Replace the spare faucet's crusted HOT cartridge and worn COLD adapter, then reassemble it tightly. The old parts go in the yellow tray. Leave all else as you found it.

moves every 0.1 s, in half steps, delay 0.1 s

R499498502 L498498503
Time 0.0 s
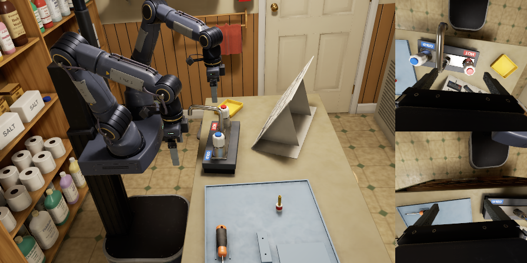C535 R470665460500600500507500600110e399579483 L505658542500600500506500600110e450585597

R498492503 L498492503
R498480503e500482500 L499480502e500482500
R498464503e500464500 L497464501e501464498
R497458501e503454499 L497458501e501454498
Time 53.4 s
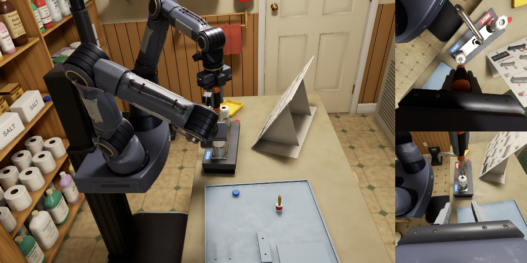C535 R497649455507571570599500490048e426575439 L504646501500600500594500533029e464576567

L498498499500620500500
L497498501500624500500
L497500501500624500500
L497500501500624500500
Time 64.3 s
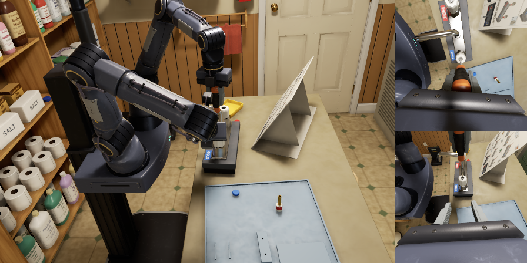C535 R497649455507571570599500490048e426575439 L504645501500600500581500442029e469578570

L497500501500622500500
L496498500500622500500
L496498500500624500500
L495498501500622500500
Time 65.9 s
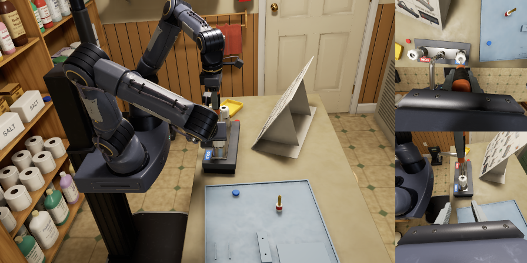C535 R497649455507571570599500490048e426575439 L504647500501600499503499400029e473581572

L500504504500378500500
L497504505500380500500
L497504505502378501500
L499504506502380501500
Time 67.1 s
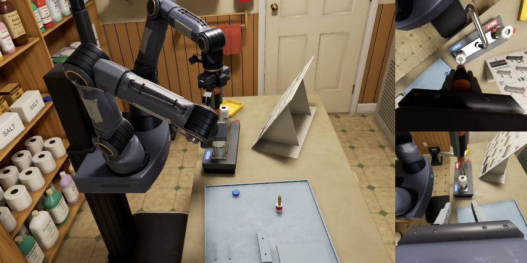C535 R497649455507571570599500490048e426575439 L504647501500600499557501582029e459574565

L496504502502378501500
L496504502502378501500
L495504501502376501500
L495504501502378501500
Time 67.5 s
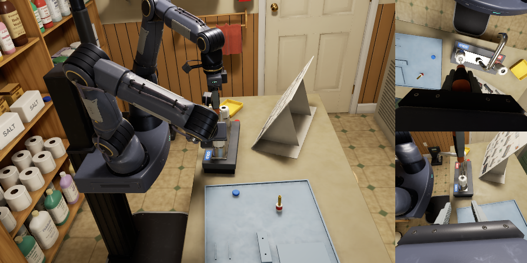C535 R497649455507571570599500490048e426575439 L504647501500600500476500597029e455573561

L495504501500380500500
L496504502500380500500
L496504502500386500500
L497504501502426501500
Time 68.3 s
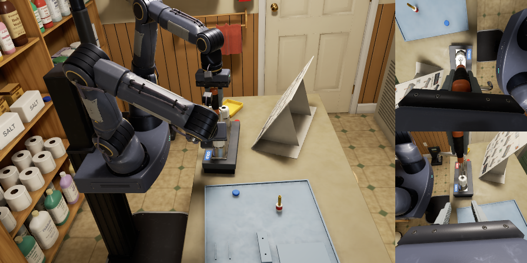C535 R497649455507571570599500490048e426575439 L503647501500600500404500527029e450572556

L497480505
L497454505500502500500
L498428511500518500500
L500418516500540500500
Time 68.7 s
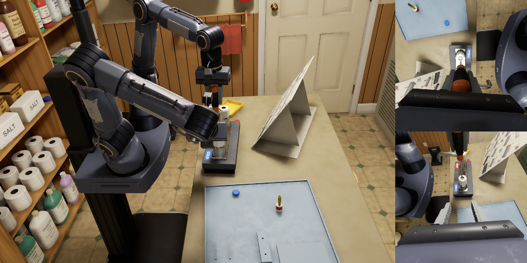C535 R497649455507571570599500490048e426575439 L503641501500600500404500528029e449571558

L503426525500562500500
L505446531500576500500
L504460535500582500500
L503470534500584500500
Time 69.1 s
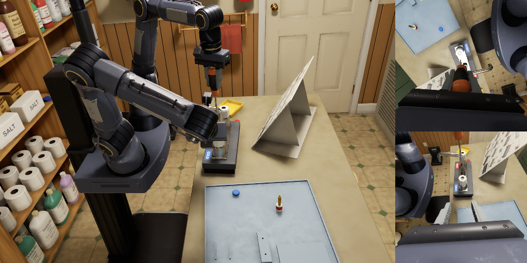C535 R497649455507571570599500490048e426575439 L504628506500600500426500568029e451571564

L504474533500584500500
L504480533500584500500
L504482535500586500500
L504486535500586500500
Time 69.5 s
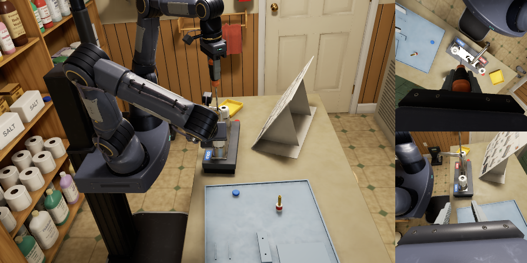C535 R497649455507571570599500490048e426575439 L505623512500600500477500597029e452571570

L505488534500584500500
L505490534502584501500
L504492533502584501500
L504494533500586500500
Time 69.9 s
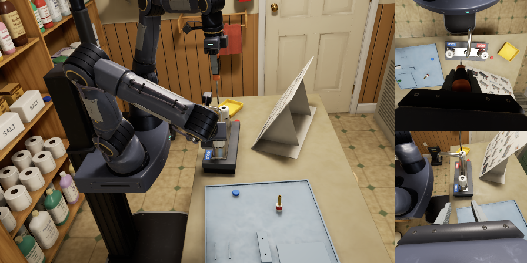C535 R497649455507571570599500490048e426575439 L507621519500600500536500593029e453571575

L503496534500584500500
L504496535500584500500
L503498534500584500500
L504500533500586500500
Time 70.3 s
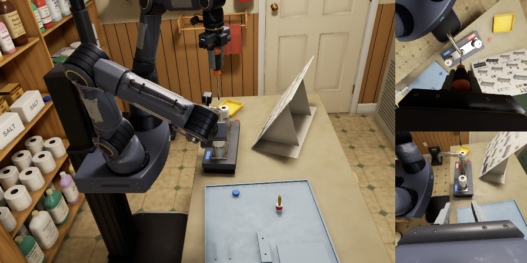C535 R497649455507571570599500490048e426575439 L508620526500600500583500556029e453571581

L504502533500586500500
L505502534500584500500
L505504534500584500500
L504506533500586500500
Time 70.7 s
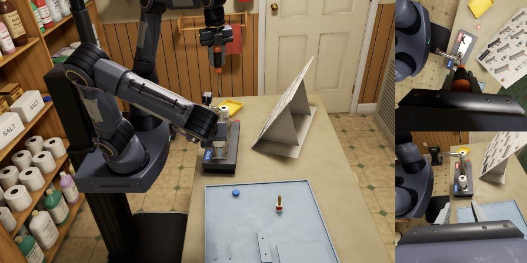C535 R497649455507571570599500490048e426575439 L509621532500600500600500499029e452572586

L503510534500586500500
L504510533500584500500
L504512533498584499500
L504516533498586499500
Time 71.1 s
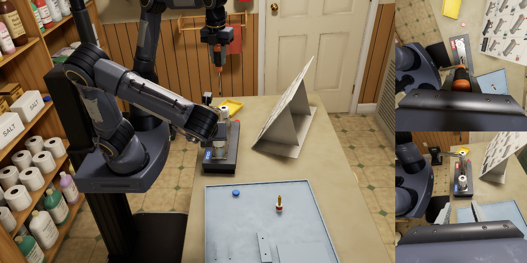C535 R497649455507571570599500490048e426575439 L510623538500600500582501442029e451572590

L504520533500584500500
L505522534500586500500
L505530534500586500500
L504540533500584500500
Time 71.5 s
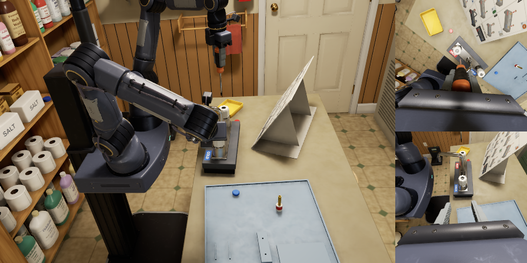C535 R497649455507571570599500490048e426575439 L512628545500600500535500406029e450572594

L501556529500574500500
L502568524498560499500
L501562514498536499500
L499544506
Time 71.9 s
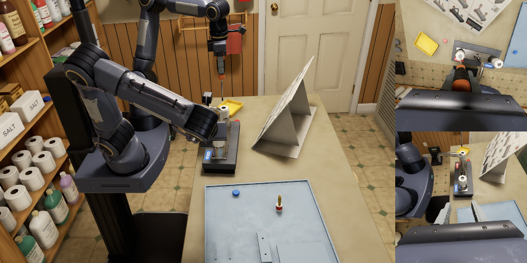C535 R497649455507571570599500490048e426575439 L513640550500600500487500401029e450573597

L497522501
hold
hold
hold
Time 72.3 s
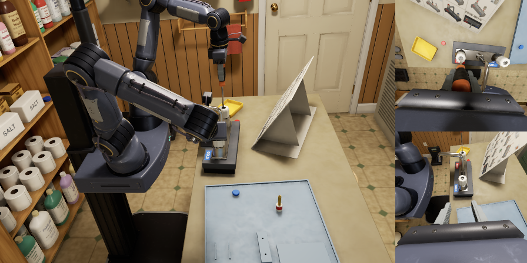C535 R497649455507571570599500490048e426575439 L513645550500600500485500401029e450573597

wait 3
L497498501
hold
hold
L498508499
L500516500503500499500
L500518500
L499512502500494500500
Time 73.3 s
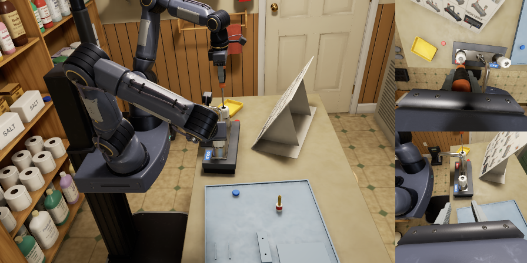C535 R497649455507571570599500490048e426575439 L513647550500600501485501401029e451573596

L499508502498456499500
L498508503500412500500
L499508502500386500500
L500508504500382500500
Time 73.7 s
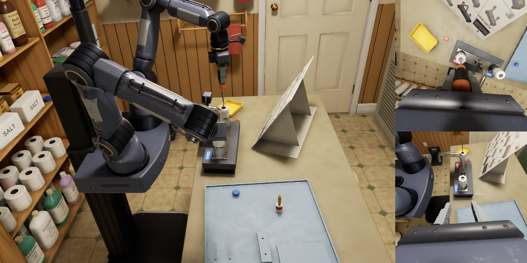C535 R497649455507571570599500490048e426575439 L513648550500600500533500406029e451573595

L498508503500382500500
L498508503500380500500
L498508503500382500500
L497508505500382500500
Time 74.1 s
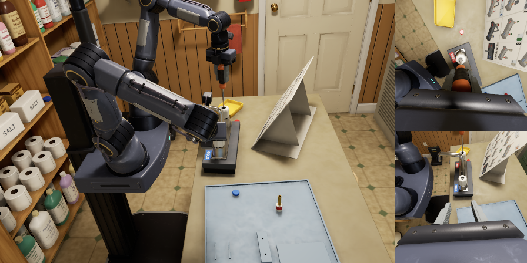C535 R497649455507571570599500490048e426575439 L513648551500600501592500460029e450572594

L497506505498382499500
L497506505500382500500
L496506502500382500500
L496506502500382500500
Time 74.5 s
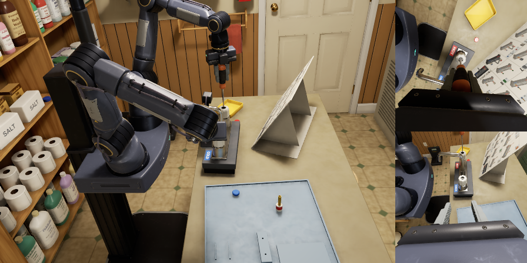C535 R497649455507571570599500490048e426575439 L513648551500600500591500541029e449572593

L496506502500384500500
L496506502498382499500
L496506502498382499500
L495506501498384499500e491494488
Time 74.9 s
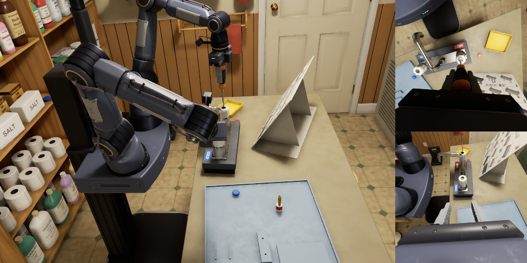C535 R497649455507571570599500490048e426575439 L513648551500600500533500594029e448571591

L495506501500382500500
L496506500500384500500
L497506501500380500500
L497506501500384500500
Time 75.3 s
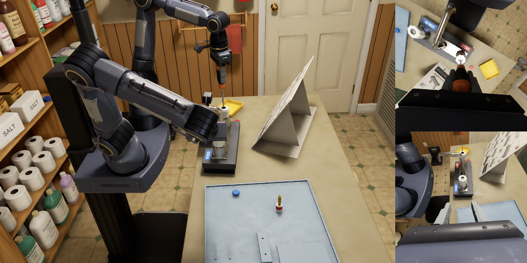C535 R497649455507571570599500490048e426575439 L512648551500600500453500588029e446570589

L497506501498384499500
L497506501498382499500
L497506501500382500500
L498506499500390500500
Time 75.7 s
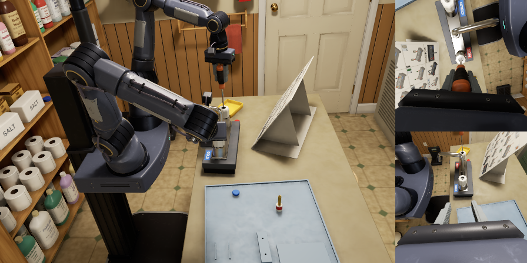C535 R497649455507571570599500490048e426575439 L512648550500600500403500526029e446570587

L497506501500428500500
hold
hold
hold
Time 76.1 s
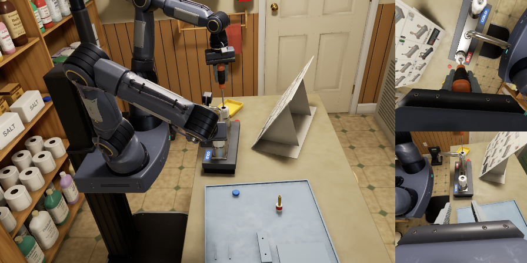C535 R497649455507571570599500490048e426575439 L512648550500600500400500494029e445570587

L497498501
L497490501500508500500
L497490501500548500500
L498492503500592500500
L498498503500616500500
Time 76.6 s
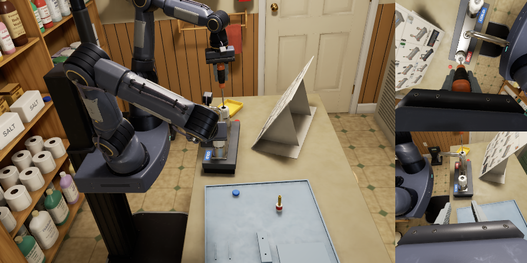C535 R497649455507571570599500490048e426575439 L512647550500600500401500516029e445570588

L498498503500622500500
L498500503500622500500
L500498504500622500500
L500498504500624500500
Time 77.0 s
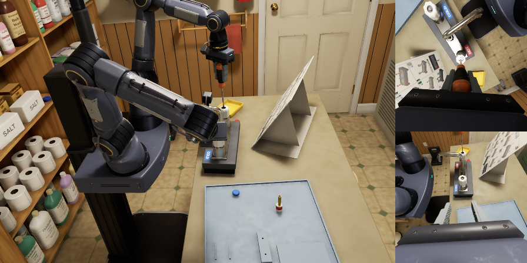C535 R497649455507571570599500490048e426575439 L512647551500600500447500585029e446570590

L498498503500622500500
L499498502500622500500
L499498502500622500500
L501500503500624500500
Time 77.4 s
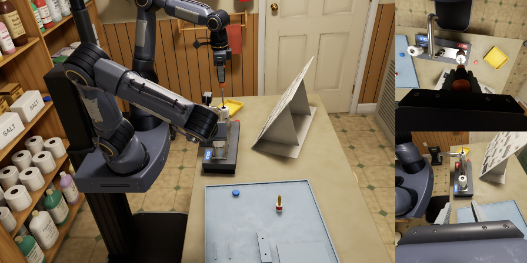C535 R497649455507571570599500490048e426575439 L513646551500600500529500596029e447571591

L501500503500626500500
L500498500500624500500
L500498500500624500500
L500498500501624498500
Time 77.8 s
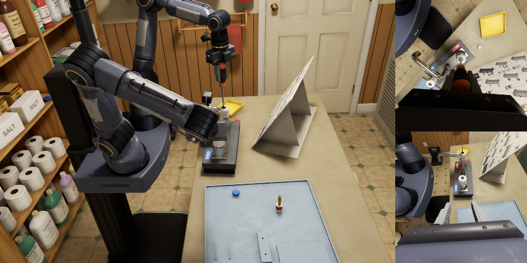C535 R497649455507571570599500490048e426575439 L513646551499600500592501538029e449572593

L498498499501622498500
L499498497500624500500
L498500499500622500500
L498500499500622500500
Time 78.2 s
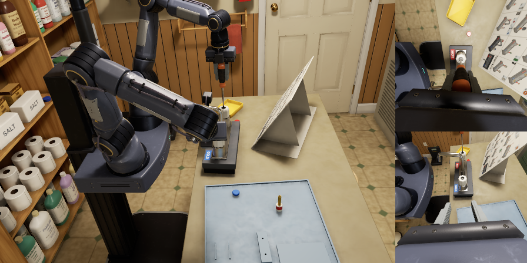C535 R497649455507571570599500490048e426575439 L513646550500600500589500454029e450572594

L496498500500622500500
L496498500500624500500
L497500501500614500500
L497508501500576500500
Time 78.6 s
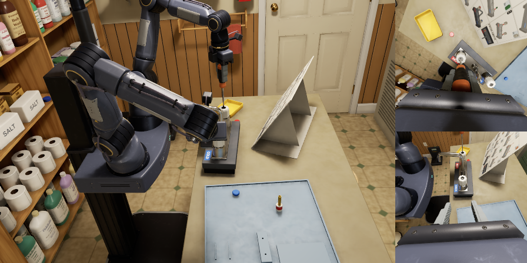C535 R497649455507571570599500490048e426575439 L513646550500600501524500403029e451573596

L497514501
hold
L497506501500500500500
hold
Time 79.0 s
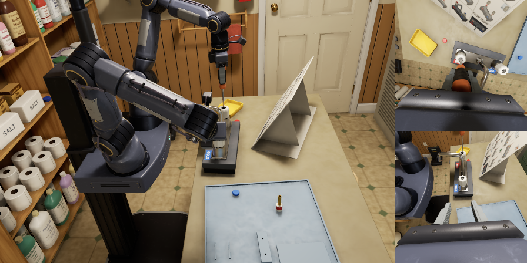C535 R497649455507571570599500490048e426575439 L513648550500600501501501400029e451573596

hold
L498506503500452500500
L498506503498404499500
L499506506500376500500
L498506503500372500500
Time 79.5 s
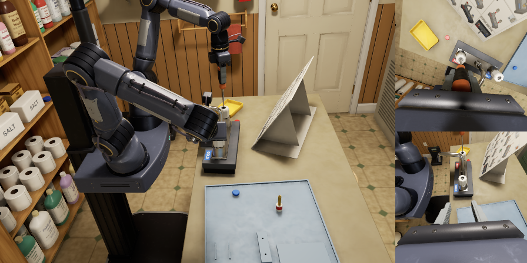C535 R497649455507571570599500490048e426575439 L513648550500600500541500409029e451573595

L498506503500376500500
L497506505500374500500
L497506505500376500500
L495506504500372500500
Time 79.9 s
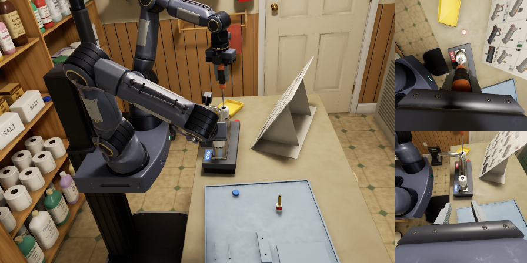C535 R497649455507571570599500490048e426575439 L513648551500600500596500472029e450572594

L496506502500376500500e492496486
L495506504500374500500
L495506501500374500500
L495506501500374500500
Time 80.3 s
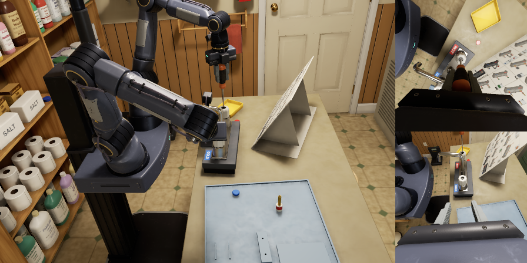C535 R497649455507571570599500490048e426575439 L513648551500600500583500555029e448571592

L495506501499376502500
L495506501497374501500
L496506500498374499500
L496506500500376500500
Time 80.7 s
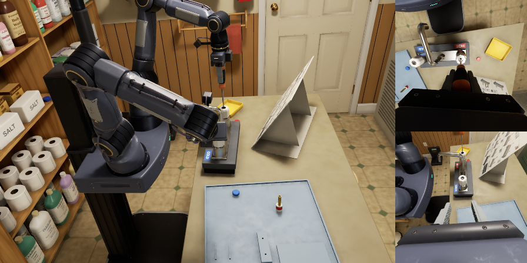C535 R497649455507571570599500490048e426575439 L512648551500600500511500599029e447571590

L496506500499376502500
L496506500497374501500
L497506498498376499500
L497506498500374500500
